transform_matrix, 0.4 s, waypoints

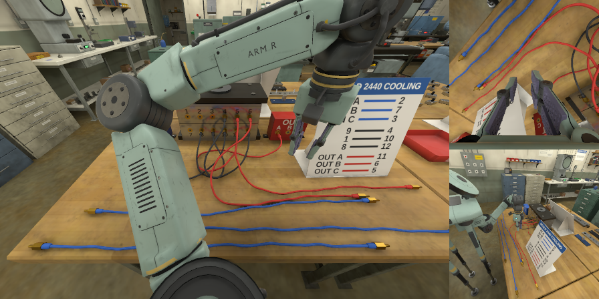R 453 -271 172, 2 -7 -100, 81 59 -2, 26. Base. Head -14 41. Camera 237 -21 406, 73 -19 -66, -25 -97 0
matrix: -0.588 0.808 0.021 0.453 0.806 0.588 -0.066 -0.271 -0.065 -0.022 -0.998 0.172; gripper: 0.026
base: 0.000 0.000 0.000
head: -0.251 0.721

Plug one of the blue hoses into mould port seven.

matrix: -0.308 0.951 0.006 0.397 0.946 0.307 -0.102 -0.327 -0.099 -0.025 -0.995 0.151
head: -0.252 0.718
